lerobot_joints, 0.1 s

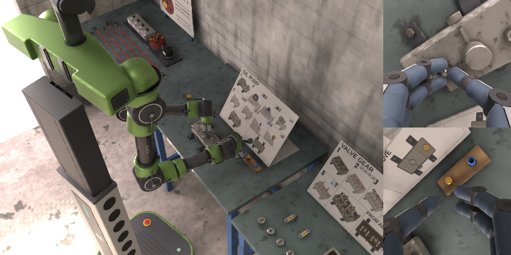R joints 21 -13 101 52 -50 92, 508 -303 958, 45 -9 -89, -72 -63 -30, 19, tips 0 -19 146, 12 17 147, -12 17 147. L joints -41 22 63 -39 -79 -95, 516 -74 927, -2 0 -100, 79 61 -2, 1, tips 0 10 145, 12 -9 146, -12 -8 145. Torso joints 817. Base. Camera -474 -1051 2517, 45 49 -75, 68 -73 -8
{"right_j1.pos": 21.3, "right_j2.pos": -12.7, "right_j3.pos": 100.9, "right_j4.pos": 52.4, "right_j5.pos": -50.2, "right_j6.pos": 91.6, "right_grip.pos": 15, "right_thumb_x.pos": 0.0, "right_thumb_y.pos": -18.6, "right_thumb_z.pos": 145.6, "right_index_x.pos": 11.5, "right_index_y.pos": 17.3, "right_index_z.pos": 146.6, "right_middle_x.pos": -11.5, "right_middle_y.pos": 17.3, "right_middle_z.pos": 146.9, "left_j1.pos": -41.5, "left_j2.pos": 21.6, "left_j3.pos": 62.6, "left_j4.pos": -39.3, "left_j5.pos": -79.2, "left_j6.pos": -95.0, "left_grip.pos": 1, "left_thumb_x.pos": 0.0, "left_thumb_y.pos": 10.0, "left_thumb_z.pos": 144.6, "left_index_x.pos": 11.5, "left_index_y.pos": -8.6, "left_index_z.pos": 145.6, "left_middle_x.pos": -11.5, "left_middle_y.pos": -7.6, "left_middle_z.pos": 145.2, "t1.pos": 816.8, "forward.pos": 0.0, "left.pos": 0.0, "turn_left.pos": 0.0}

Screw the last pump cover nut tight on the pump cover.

{"right_j1.pos": 21.3, "right_j2.pos": -12.7, "right_j3.pos": 101.0, "right_j4.pos": 52.4, "right_j5.pos": -50.2, "right_j6.pos": 91.6, "right_grip.pos": 15, "right_thumb_x.pos": 0.0, "right_thumb_y.pos": -19.1, "right_thumb_z.pos": 145.6, "right_index_x.pos": 11.5, "right_index_y.pos": 18.0, "right_index_z.pos": 146.5, "right_middle_x.pos": -11.5, "right_middle_y.pos": 17.4, "right_middle_z.pos": 146.8, "left_j1.pos": -39.2, "left_j2.pos": 14.5, "left_j3.pos": 72.7, "left_j4.pos": -29.0, "left_j5.pos": -57.9, "left_j6.pos": -131.3, "left_grip.pos": 0, "left_thumb_x.pos": 0.0, "left_thumb_y.pos": 4.0, "left_thumb_z.pos": 142.6, "left_index_x.pos": 11.5, "left_index_y.pos": -5.6, "left_index_z.pos": 144.6, "left_middle_x.pos": -11.5, "left_middle_y.pos": -6.6, "left_middle_z.pos": 145.2, "t1.pos": 816.6, "forward.pos": -0.1, "left.pos": 0.0, "turn_left.pos": 0.0}
